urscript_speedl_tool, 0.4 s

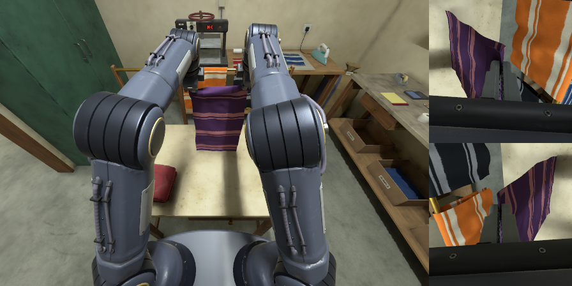R 120 340 580, 0 86 50, -1 50 -86, 3. L -81 353 580, 0 87 50, 0 -50 87, 2. Base. Head 0 50. Camera 1599, 0 77 64, 100 0 0

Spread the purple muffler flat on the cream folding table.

speedl(in_tool([0.002, 0.038, 0.021, 0.00, 0.00, 0.00]), a=5) # right
rq_move(242) # right
speedl(in_tool([0.000, -0.035, 0.027, 0.00, 0.00, 0.00]), a=5) # left
rq_move(244) # left
set_base([0.000, 0.000, 0.000])
set_head([0.00, 0.00])
